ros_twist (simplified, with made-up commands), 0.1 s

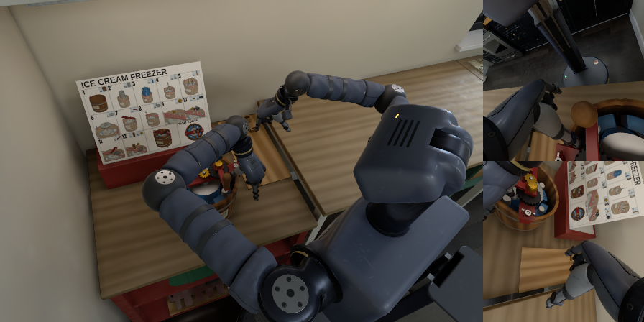R 527 -197 283, -13 -27 -95, 77 57 -27, 68, tips 15 -10 124, 15 102 125, 6 44 74, -10 40 66, -21 39 60. L 431 2 210, 17 9 -98, 96 20 19, 70, tips 15 11 123, 15 -104 124, 6 -44 74, -9 -40 66, -21 -39 60. Base. Camera 24 408 1063, 45 -43 -78, -63 -78 6

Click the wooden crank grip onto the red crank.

right_twist: {linear: {x: 0.000, y: 0.000, z: 0.000}, angular: {x: 0.00, y: 0.00, z: 0.00}}
right_gripper: {position: 0.068}
right_thumb: {thumb_x: 0.000, thumb_y: 0.000, thumb_z: 0.000}
right_index: {index_x: 0.000, index_y: 0.000, index_z: 0.000}
right_middle: {middle_x: 0.000, middle_y: 0.000, middle_z: 0.000}
right_ring: {ring_x: 0.000, ring_y: 0.000, ring_z: 0.000}
right_little: {little_x: 0.000, little_y: 0.000, little_z: 0.000}
left_twist: {linear: {x: 0.005, y: -0.008, z: 0.110}, angular: {x: 0.00, y: 0.00, z: 0.00}}
left_gripper: {position: 0.070}
left_thumb: {thumb_x: 0.000, thumb_y: 0.000, thumb_z: 0.000}
left_index: {index_x: 0.000, index_y: 0.000, index_z: 0.000}
left_middle: {middle_x: 0.000, middle_y: 0.000, middle_z: 0.000}
left_ring: {ring_x: 0.000, ring_y: 0.000, ring_z: 0.000}
left_little: {little_x: 0.000, little_y: 0.000, little_z: 0.000}
cmd_vel: {linear: {x: 0.000, y: 0.000}, angular: {z: 0.00}}
